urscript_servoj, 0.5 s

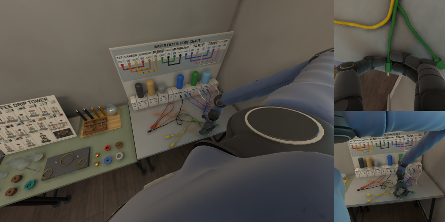R joints 67 89 -119 118 -43 -22 -157, 320 -598 2, -3 0 -100, -6 -100 0, 12, tips 0 -21 158, 15 10 159, -15 17 160. Torso joints 874. Base. Head -34 52. Camera 114 -53 903, 51 -35 -79, -57 -82 0
servoj([1.1662, 1.5560, -2.0777, 2.0567, -0.7480, -0.3815, -2.7461])
rq_move(235)
set_thumb([0.000, -0.021, 0.158])
set_index([0.015, 0.010, 0.159])
set_middle([-0.015, 0.017, 0.160])
set_torso([0.874])
set_base([0.000, 0.000, 0.0000])
set_head([-0.6011, 0.9014])

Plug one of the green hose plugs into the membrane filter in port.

servoj([1.1640, 1.5515, -2.0798, 2.0534, -0.7452, -0.3794, -2.7464])
rq_move(238)
set_index([0.015, 0.004, 0.160])
set_middle([-0.015, 0.018, 0.160])
set_base([0.000, 0.000, -0.0003])
